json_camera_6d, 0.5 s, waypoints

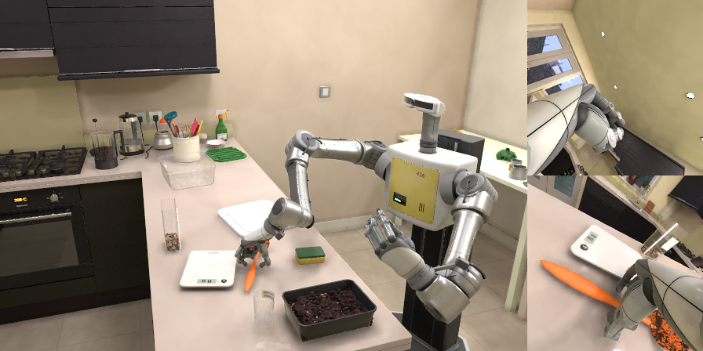R -34 307 1454, 1 94 34, -98 -6 20, 24, tips 15 22 122, 17 79 123, 7 47 80, -11 44 71. L 277 100 1026, -28 -70 66, 75 27 61, 0, tips 17 -39 131, 26 -56 136, 6 -53 134, -11 -55 131. Base. Camera 791, -2 -94 -34
{"right": {"position": [-0.034, 0.307, 1.454], "rotation": [-0.208, 0.332, -0.920, -0.978, -0.057, 0.200], "gripper": 0.024, "thumb": [0.015, 0.022, 0.122], "index": [0.017, 0.079, 0.123], "middle": [0.007, 0.047, 0.080], "ring": [-0.011, 0.044, 0.071]}, "left": {"position": [0.277, 0.100, 1.026], "rotation": [0.604, -0.662, -0.443, 0.746, 0.274, 0.607], "gripper": 0.000, "thumb": [0.017, -0.039, 0.131], "index": [0.026, -0.056, 0.136], "middle": [0.006, -0.053, 0.134], "ring": [-0.011, -0.055, 0.131]}, "base": [0.000, 0.000, 0.000]}

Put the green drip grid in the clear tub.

{"right": {"position": [-0.036, 0.220, 1.423], "rotation": [-0.208, 0.332, -0.920, -0.978, -0.058, 0.200], "gripper": 0.025, "thumb": [0.015, 0.022, 0.122], "index": [0.017, 0.080, 0.123], "middle": [0.007, 0.047, 0.080], "ring": [-0.011, 0.044, 0.071]}, "left": {"position": [0.278, 0.100, 1.025], "rotation": [0.605, -0.661, -0.444, 0.746, 0.274, 0.607], "gripper": 0.000, "thumb": [0.022, -0.064, 0.119], "index": [0.021, -0.039, 0.127], "middle": [0.006, -0.045, 0.130], "ring": [-0.011, -0.056, 0.131]}, "base": [0.000, 0.000, 0.001]}
